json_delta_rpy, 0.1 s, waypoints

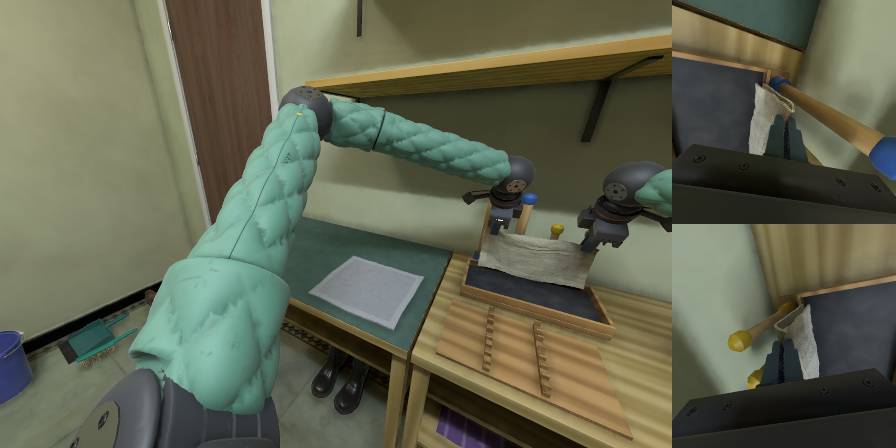R 977 149 163, 47 18 -87, -81 -31 -50, 4. L 902 340 164, 47 19 -86, 81 31 50, 4. Base. Camera 119 78 453, 55 75 -37, 80 -60 -1

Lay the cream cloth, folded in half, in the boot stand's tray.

{"right": {"position": {"x": -19.9, "y": -10.1, "z": -30.0}, "rotation": {"roll": 0.0, "pitch": -0.1, "yaw": 0.1}, "grip": 0.00}, "left": {"position": {"x": -19.9, "y": -10.1, "z": -30.0}, "rotation": {"roll": -0.3, "pitch": 0.1, "yaw": -0.2}, "grip": 0.01}, "base": {"forward": 0.0, "left": 0.1, "turn_left": 0.0}}
